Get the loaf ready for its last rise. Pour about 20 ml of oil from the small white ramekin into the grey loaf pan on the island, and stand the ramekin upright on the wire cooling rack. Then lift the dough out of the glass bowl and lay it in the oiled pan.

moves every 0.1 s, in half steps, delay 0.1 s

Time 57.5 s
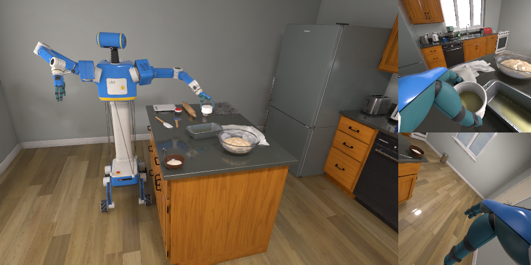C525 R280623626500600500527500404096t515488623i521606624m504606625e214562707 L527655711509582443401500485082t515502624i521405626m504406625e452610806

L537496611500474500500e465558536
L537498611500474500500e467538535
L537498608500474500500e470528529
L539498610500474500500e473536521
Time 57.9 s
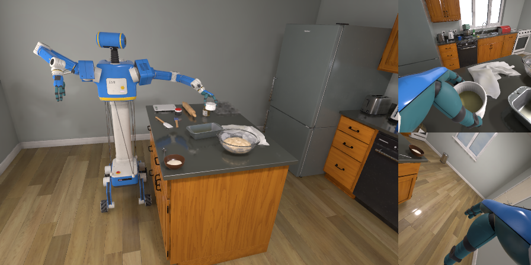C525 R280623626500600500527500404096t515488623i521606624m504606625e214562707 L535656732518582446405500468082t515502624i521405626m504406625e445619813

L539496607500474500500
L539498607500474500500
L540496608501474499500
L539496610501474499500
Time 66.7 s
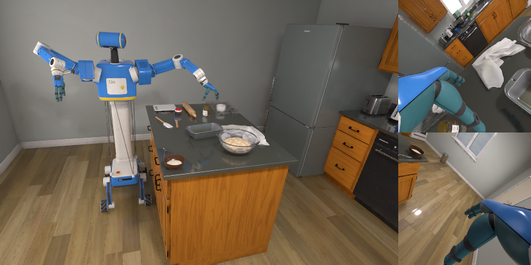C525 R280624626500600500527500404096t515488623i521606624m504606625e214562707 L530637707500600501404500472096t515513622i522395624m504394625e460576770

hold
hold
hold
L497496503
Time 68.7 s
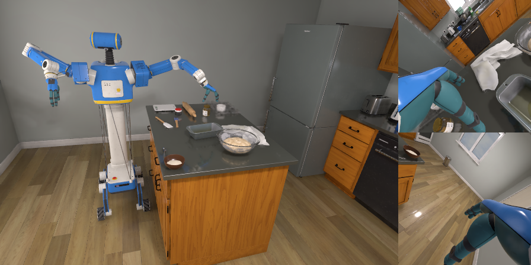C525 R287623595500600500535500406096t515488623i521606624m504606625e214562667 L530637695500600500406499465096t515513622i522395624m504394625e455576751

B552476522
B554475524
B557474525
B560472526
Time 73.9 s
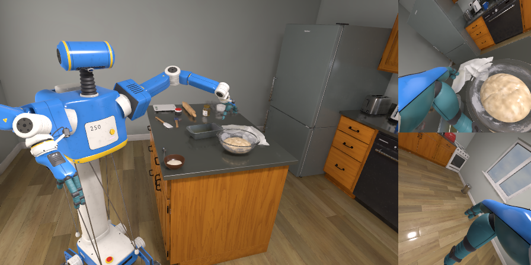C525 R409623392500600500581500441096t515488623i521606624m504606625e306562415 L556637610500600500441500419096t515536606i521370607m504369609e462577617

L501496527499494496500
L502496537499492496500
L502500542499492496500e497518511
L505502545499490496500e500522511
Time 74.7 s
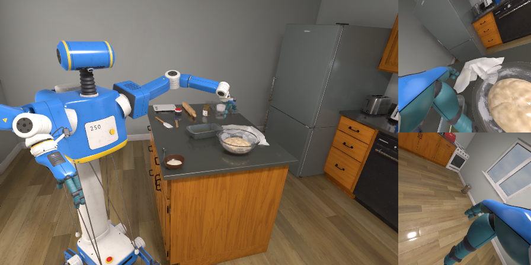C525 R409623392500600500581500441096t515488623i521606624m504606625e306562415 L559639623504600497450499413096t515536606i521370607m504369609e462585621

L514536517497492500500e518546496
L517540503499494501500e523546489
L521540491e530544482
L526538475500500503500e536542474
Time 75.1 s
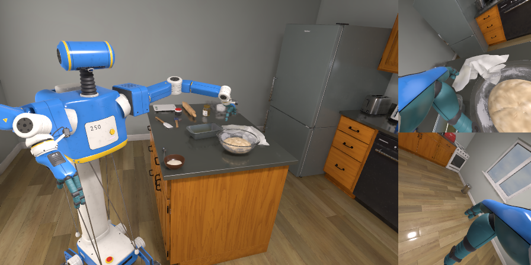C525 R409623392500600500581500441096t515488623i521606624m504606625e306562415 L563648627503600495455497411096t515536606i521370607m504369609e467596619

L528532465500502503500e533540471
L531524457501504501500e536532465
Re501500499 L529518453504506502500e536524463
L528510451504506502500e533516463
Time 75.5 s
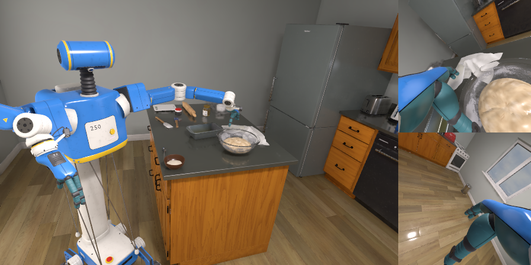C525 R409623392500600500581500441096t515488623i521606624m504606625e306561415 L569655620500600496453496412096t515536606i521370607m504369609e474602613

L525504451504506502500e532512464
L525496457504506499500e526508467
L519494462e525504471
L513490471504504499500e515504478
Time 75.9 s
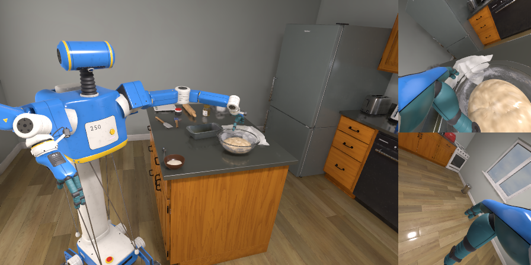C525 R409624392500600500581500441096t515488623i521606624m504606625e306561416 L575656611500600499450499414096t515536606i521370607m504369609e480604606

L508492479e512500483
hold
hold
hold
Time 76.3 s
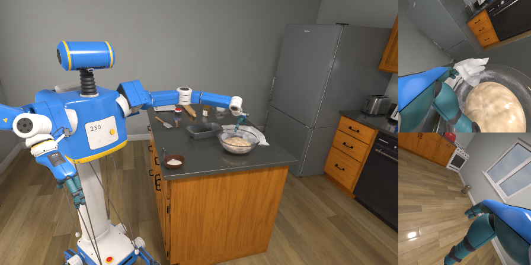C525 R409623392500600500581500441096t515488623i521606624m504606625e306561416 L577656607500600500449500414096t515536606i521370607m504369609e481604604

L497520500
L497544500
L496566498
L499570499
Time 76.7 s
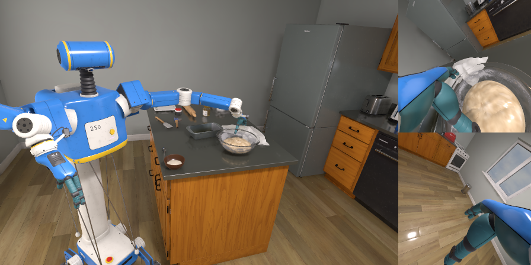C525 R409623392500600500581500441096t515488623i521606624m504606625e306561416 L577662607500600500449500414096t515536606i521370607m504369609e481607603

L497576500
L497574500499500499500
L496564498
L497550500
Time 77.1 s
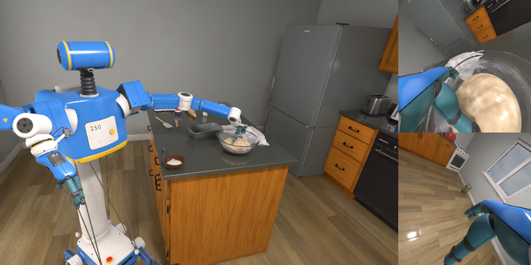C525 R409623392500600500581500441096t515488623i521606624m504606625e306561416 L577677607500600500449500414096t515536606i521370607m504369609e482614601

L497540500
L497538500
L497534500
L496540498m500501500
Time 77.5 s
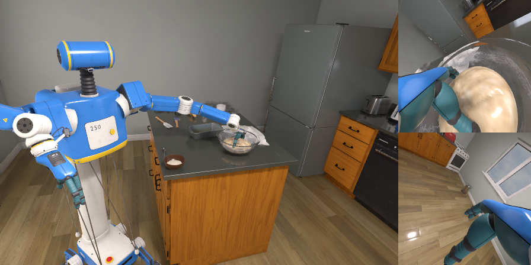C525 R409623392500600500581500441096t515488623i521606624m504606625e306561416 L577685607501600500449500414096t515537606i521369606m504369608e482618599

L497550500i500502501
L499558501
L500552500i499504502m500504502
Lt500499502i499505504m500505504
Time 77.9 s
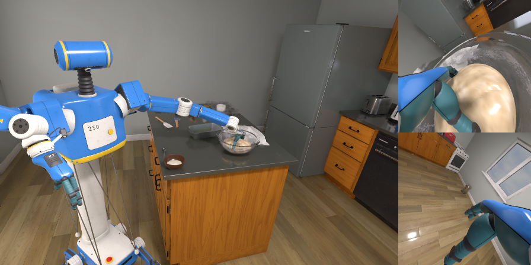C525 R407624391500600500581500441096t515488623i521606624m504606625e306561415 L576688607502600500449501414096t515537605i521367604m504367606e483620598

Li500506505
Lt499498502i500507506m500506505
hold
Lt499494506i500509508m500508507
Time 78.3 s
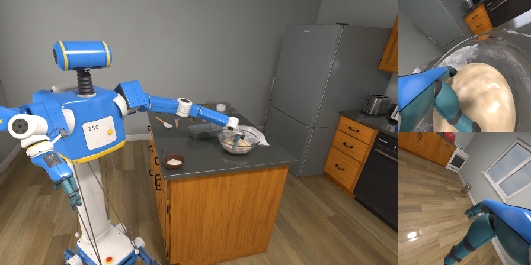C525 R407624391500600500581500441096t515488623i521606624m504606625e307562415 L576688606502600499449500414096t516537606i521367605m504367606e483621597

L501542501i500508506
Li500508506m499506505
Lt499495505i500509507m499507505
Li500508506
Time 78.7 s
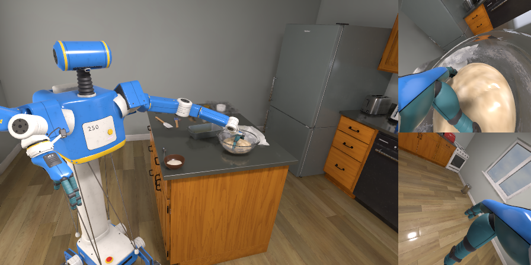C525 R407624391500600500581500441096t515488623i521606624m504606625e307562415 L576688607502600500449501414096t516537607i521369607m505369609e483621597

Lt499497503i500509507
Lt499499500i500510507m500507505
Li501510507
L500542500i501512508m500507505
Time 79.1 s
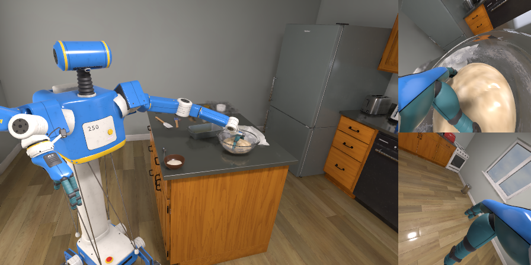C525 R407624391500600500581500441096t515488623i521606624m504606625e307562415 L576688607502600500449501414096t516537606i521371610m505371611e483621597

Lt499499501m499503501
Li500512508
Lt499495504i500511506m499505502
Lt500486510i500518509m499510505
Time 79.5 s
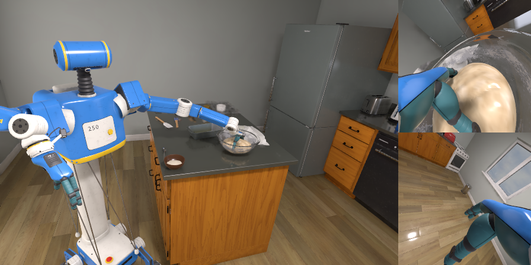C525 R407624391500600500581500441096t515488623i521606624m504606625e307562415 L576688607502600500449502414096t516537605i521373611m505371610e483621597

Lt500476515i499526511m500514506
Lt501472515i499528510m500515505
Lt500472515i500526509m499513505
Lt500474513m499511504
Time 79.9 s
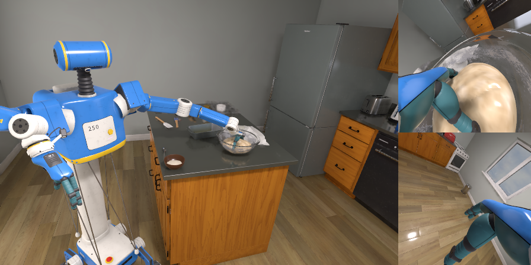C525 R407623391500600500581500441096t515488623i521606624m504606625e307562415 L577688607503600500449502414096t516531610i520381616m505377613e483621597

Lt501476512i500522507
Lt501476511i500523507m499511504
Lt501476510
Lt501475510i500523508m499511505
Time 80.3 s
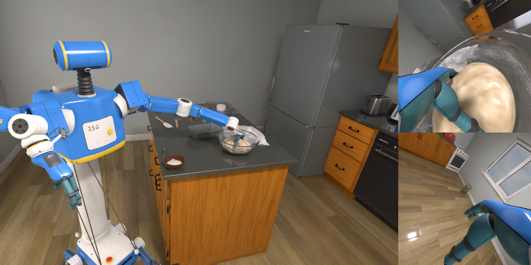C525 R407624391500600500581500441096t515488623i521606624m504606625e307562415 L576688607502600500449501414096t516525615i520384617m505379614e483621597

L500544500t501474509i500523507m499512505
Lt501474509i500524507m499512505
L500546500t501473509i500524507m499513505
Lt500472508i500525507m499513505
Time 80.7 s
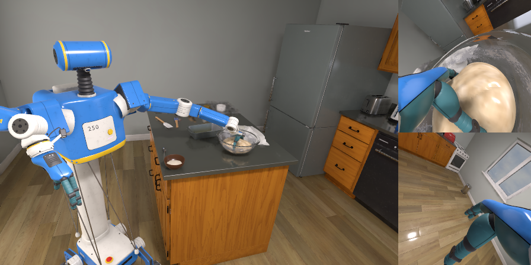C525 R407623391500600500581500441096t515488623i521606624m504606625e307562415 L577688607502600500449501414096t516522618i520387619m505381615e483621597

L500546500t500472508m499513505
Lt501471507i500524507m499513505
L500548500t501470506i500525506m499513505
Lt501469506i500525506m499514505
